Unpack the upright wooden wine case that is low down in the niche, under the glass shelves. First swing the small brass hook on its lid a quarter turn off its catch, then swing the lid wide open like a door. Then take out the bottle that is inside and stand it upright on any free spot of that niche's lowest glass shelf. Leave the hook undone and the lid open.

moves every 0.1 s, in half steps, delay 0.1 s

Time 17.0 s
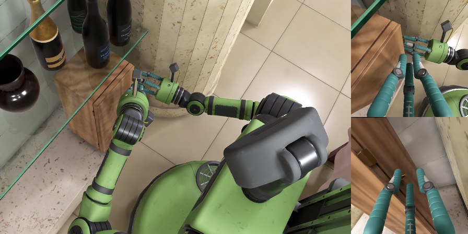C566 R503777403407493535535498593031e621760367 L505748375508560580591462520013e480745270

R464502506 L491506516
R466500506 L491508520500500502500
R478490505 L489508522
R492484502 L491508522
R504476498 L491508520
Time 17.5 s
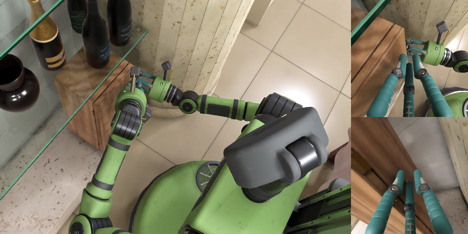C566 R497776404407492535535498593020e616762367 L503750379507560580591463519013e481745272

R506472496498500500500 L493506514
R510466492 L496502508
R510458490500500502500
R513458487500500502500
R515464487498500500492
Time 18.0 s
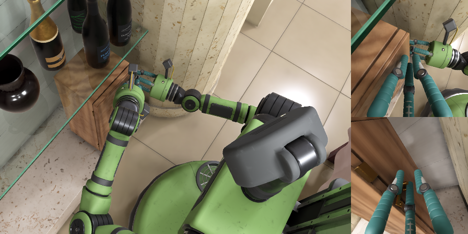C566 R499774403406496535535499594022e617764362 L502751381507560580591463519012e481744274

R507474488496500498500
R498486490494500496500
hold
R498492496500500502483
R500490496
